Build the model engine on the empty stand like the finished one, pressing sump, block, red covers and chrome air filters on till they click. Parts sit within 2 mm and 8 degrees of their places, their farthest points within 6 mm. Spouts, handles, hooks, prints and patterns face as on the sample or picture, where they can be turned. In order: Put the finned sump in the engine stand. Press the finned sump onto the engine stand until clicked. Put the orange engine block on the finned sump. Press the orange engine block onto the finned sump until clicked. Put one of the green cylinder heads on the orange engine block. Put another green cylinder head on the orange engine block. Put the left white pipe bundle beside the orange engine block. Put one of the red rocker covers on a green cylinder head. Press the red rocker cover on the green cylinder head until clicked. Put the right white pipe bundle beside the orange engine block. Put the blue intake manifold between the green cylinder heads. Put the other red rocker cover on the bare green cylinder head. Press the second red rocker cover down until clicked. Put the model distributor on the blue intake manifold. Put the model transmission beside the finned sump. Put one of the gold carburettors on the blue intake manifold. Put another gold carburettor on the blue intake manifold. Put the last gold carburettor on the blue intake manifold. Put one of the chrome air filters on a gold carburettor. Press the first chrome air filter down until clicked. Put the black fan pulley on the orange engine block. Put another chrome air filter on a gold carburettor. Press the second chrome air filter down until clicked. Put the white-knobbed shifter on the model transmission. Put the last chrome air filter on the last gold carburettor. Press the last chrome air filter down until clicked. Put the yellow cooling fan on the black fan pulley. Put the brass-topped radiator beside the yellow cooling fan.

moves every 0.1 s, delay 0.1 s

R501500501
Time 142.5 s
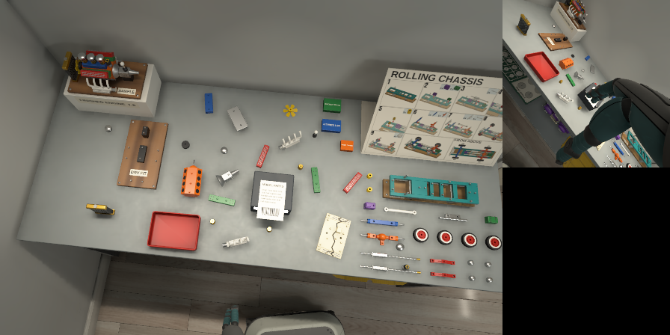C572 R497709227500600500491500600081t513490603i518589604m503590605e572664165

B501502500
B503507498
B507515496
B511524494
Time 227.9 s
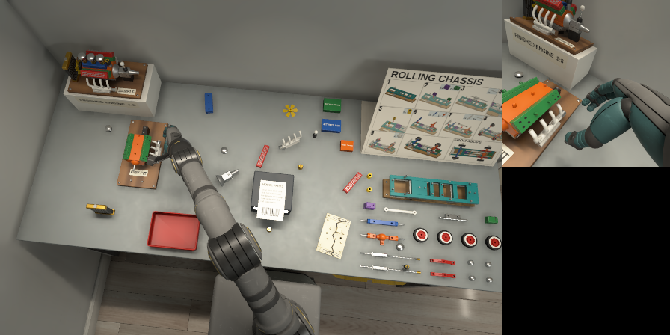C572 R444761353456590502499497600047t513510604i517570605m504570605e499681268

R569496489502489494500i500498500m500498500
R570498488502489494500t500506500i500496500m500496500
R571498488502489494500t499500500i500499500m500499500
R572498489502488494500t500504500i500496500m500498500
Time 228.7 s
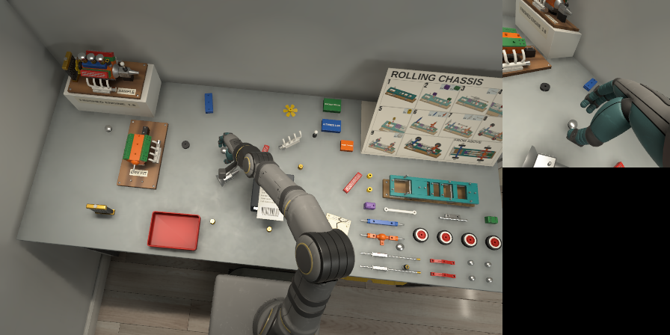C572 R489759346469595497474494596039t513514605i518565605m504565605e539673265

R573499489502489494500
R573499489502489494500
R573499489502489494500
R572500489502489494500
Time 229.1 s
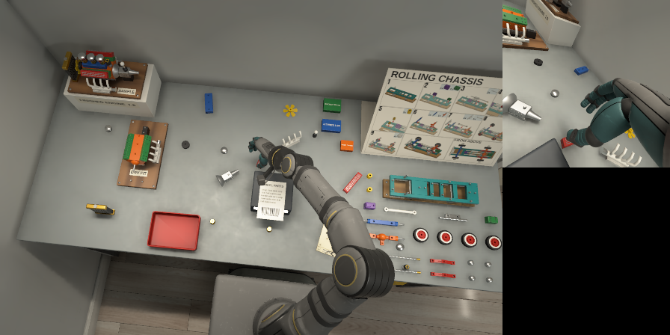C572 R512759342476597496461494592039t513514605i518566605m504565605e557676258

R572500489502489494500
R572500488502489494500
R571500488502489494500
R571499488502490494500
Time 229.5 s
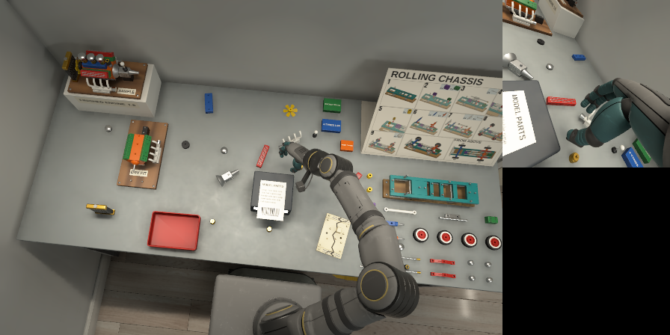C572 R536759339483598497450494586039t513514605i518566605m504565605e569681250

R571500488502490494500
R571500488502490494500
R571500488501489494500
R571500489501489494500
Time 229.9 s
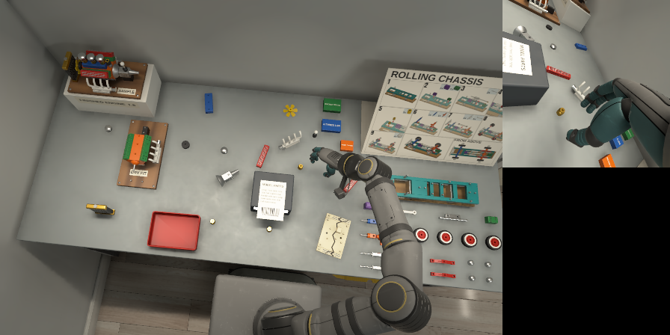C572 R559759335490599498440496580039t513514605i518566605m504565605e576687244

R567505489502489494500
R558513490502490495500
R544525492502491495500
R528539495501492496500
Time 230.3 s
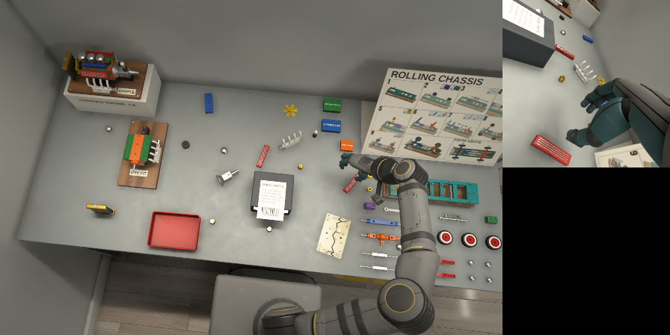C572 R578760332495600499431498573039t513514605i518566605m504565605e581694243

R514543498501494496500
R505538500
R501525501
R500513500500499499500
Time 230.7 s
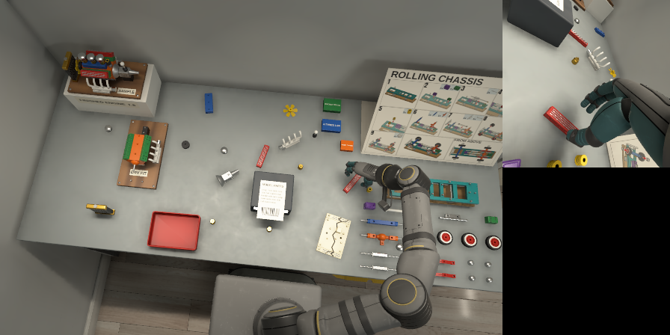C572 R586774331499600500426500567039t513514605i518566605m504565605e584702245

hold
R500501500
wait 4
R499500501
Re501503498
